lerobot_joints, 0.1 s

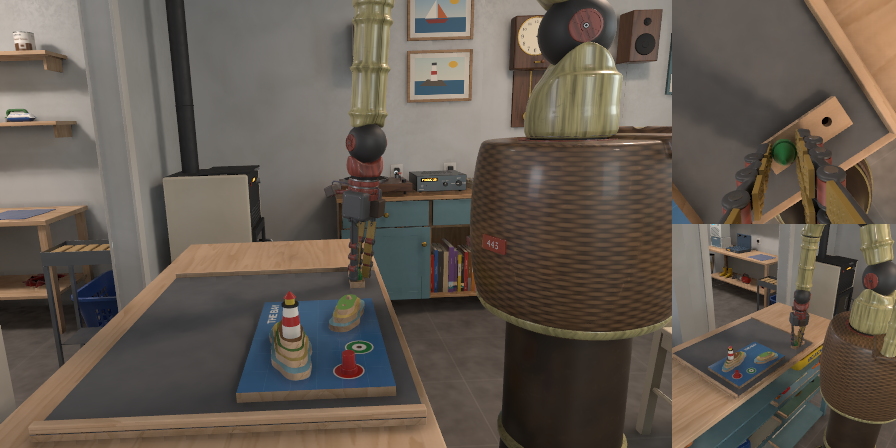R joints 34 23 53 100 -131 2 -30, 370 -239 46, 6 -8 -100, -80 -60 0, 22. Torso joints 412. Base. Camera 789 678 368, -37 -91 -21, -92 38 -3
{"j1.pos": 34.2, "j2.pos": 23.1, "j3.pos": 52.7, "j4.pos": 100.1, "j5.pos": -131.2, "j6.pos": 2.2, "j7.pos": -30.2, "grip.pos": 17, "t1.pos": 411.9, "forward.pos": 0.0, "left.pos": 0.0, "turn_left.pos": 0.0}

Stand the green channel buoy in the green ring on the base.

{"j1.pos": 34.1, "j2.pos": 23.3, "j3.pos": 51.9, "j4.pos": 100.7, "j5.pos": -131.0, "j6.pos": 2.2, "j7.pos": -30.3, "grip.pos": 9, "t1.pos": 411.9, "forward.pos": 0.0, "left.pos": 0.0, "turn_left.pos": 0.0}
